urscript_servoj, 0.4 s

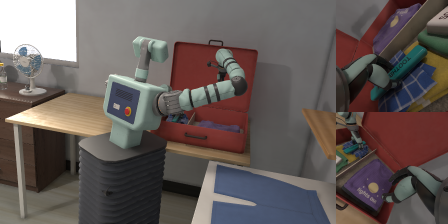R joints 110 76 -63 103 133 -102 60, 502 -193 352, -16 -8 -98, 88 45 -18, 35, tips 13 15 104, 18 63 105, 3 63 106. L joints 52 50 -34 99 95 -79 7, 548 153 57, 0 0 -100, -52 85 0, 25, tips 13 -22 104, 18 -59 105, 3 -60 105. Torso joints 187. Base. Camera -957 -1194 748, 69 66 -31, 71 -70 8
servoj([1.9114, 1.3239, -1.0992, 1.7962, 2.3250, -1.7877, 1.0558]) # right
rq_move(144) # right
set_thumb([0.013, 0.015, 0.104]) # right
set_index([0.018, 0.063, 0.105]) # right
set_middle([0.003, 0.063, 0.106]) # right
servoj([0.9059, 0.8643, -0.5952, 1.7202, 1.6528, -1.3754, 0.1304]) # left
rq_move(176) # left
set_thumb([0.013, -0.022, 0.104]) # left
set_index([0.018, -0.059, 0.105]) # left
set_middle([0.003, -0.060, 0.105]) # left
set_torso([0.187])
set_base([0.000, 0.000, 0.0000])

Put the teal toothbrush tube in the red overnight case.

set_thumb([0.013, 0.016, 0.104]) # right
servoj([0.8995, 0.8590, -0.5976, 1.7160, 1.6426, -1.3677, 0.1230]) # left
rq_move(222) # left
set_thumb([0.013, -0.027, 0.103]) # left
set_index([0.018, -0.056, 0.104]) # left
set_middle([0.003, -0.059, 0.105]) # left
set_base([0.000, 0.000, 0.0002])
